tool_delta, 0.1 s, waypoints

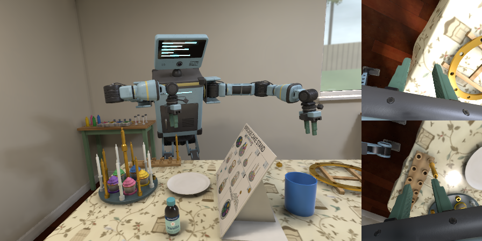R -54 233 1083, 0 100 1, 54 0 -84, 34. L 717 318 1049, 9 99 -7, 8 -8 -99, 40. Base. Camera 470, -1 19 98, 100 6 0

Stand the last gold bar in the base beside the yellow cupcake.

R499500500500499500500 L499499499500500500500 B518540458
